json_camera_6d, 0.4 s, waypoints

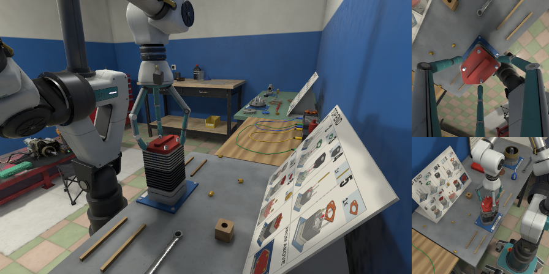R -119 7 569, 2 93 36, -97 -6 22, 98, tips 0 -56 200, 48 28 200, -48 27 200. Camera 392, -2 -93 -36
{"arm": {"position": [-0.119, 0.007, 0.569], "rotation": [-0.227, 0.357, -0.906, -0.974, -0.062, 0.219], "gripper": 0.098, "thumb": [0.000, -0.056, 0.200], "index": [0.048, 0.028, 0.200], "middle": [-0.048, 0.027, 0.200]}}

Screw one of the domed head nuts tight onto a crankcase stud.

{"arm": {"position": [-0.120, -0.018, 0.559], "rotation": [-0.227, 0.356, -0.906, -0.974, -0.063, 0.219], "gripper": 0.098, "thumb": [0.000, -0.055, 0.200], "index": [0.048, 0.028, 0.200], "middle": [-0.048, 0.027, 0.200]}}
